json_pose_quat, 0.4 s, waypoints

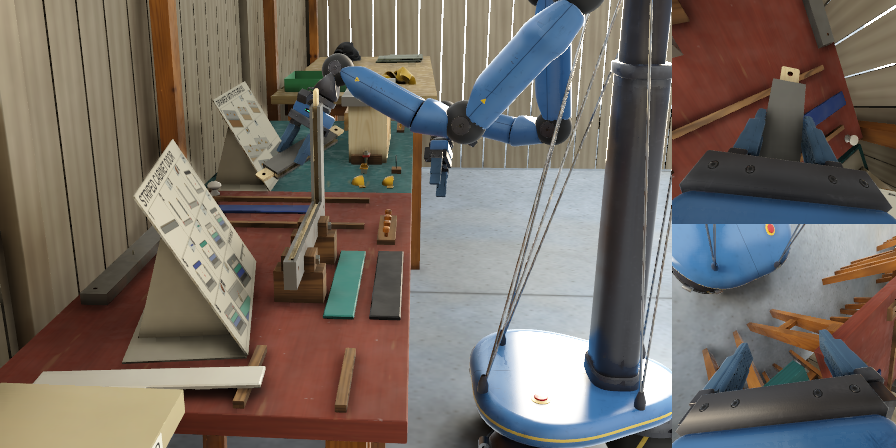R 341 -221 0, 8 56 -83, 19 81 56, 94. L 696 127 167, 49 20 -85, 77 -56 31, 49. Base. Camera 403 1893 555, 10 -95 -30, -99 -10 -1
{"right": {"position": [0.341, -0.221, 0.000], "rotation": [0.009, 0.103, 0.950, 0.295], "gripper": 0.094}, "left": {"position": [0.696, 0.127, 0.167], "rotation": [0.034, 0.841, 0.468, 0.270], "gripper": 0.049}, "base": [0.000, 0.000, 0.000]}

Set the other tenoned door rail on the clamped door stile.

{"right": {"position": [0.341, -0.221, 0.001], "rotation": [0.012, 0.111, 0.949, 0.295]}, "left": {"position": [0.730, 0.235, 0.208], "rotation": [0.061, 0.724, 0.659, 0.195], "gripper": 0.039}}
